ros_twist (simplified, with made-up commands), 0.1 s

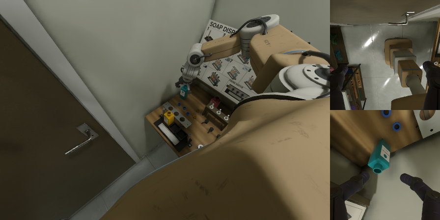R 430 -518 1033, 34 -34 -88, 60 80 -7, 53, tips 0 -35 146, 0 34 146. L 393 228 1414, 0 0 -100, 0 -100 0, 126, tips 0 75 146, 0 -74 147. Base. Head -40 55. Camera 71 -49 1584, 44 -37 -82, -64 -77 0

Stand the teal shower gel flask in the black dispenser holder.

right_twist: {linear: {x: 0.045, y: -0.109, z: -0.053}, angular: {x: -0.09, y: -0.34, z: -0.37}}
right_gripper: {position: 0.053}
right_thumb: {thumb_x: 0.000, thumb_y: 0.000, thumb_z: 0.000}
right_index: {index_x: 0.000, index_y: 0.000, index_z: 0.000}
left_twist: {linear: {x: 0.000, y: 0.000, z: 0.000}, angular: {x: 0.00, y: 0.00, z: 0.00}}
left_gripper: {position: 0.126}
left_thumb: {thumb_x: 0.000, thumb_y: 0.000, thumb_z: 0.000}
left_index: {index_x: 0.000, index_y: 0.000, index_z: 0.000}
cmd_vel: {linear: {x: 0.000, y: 0.000}, angular: {z: 0.00}}
head: {pan: 0.00, tilt: 0.00}
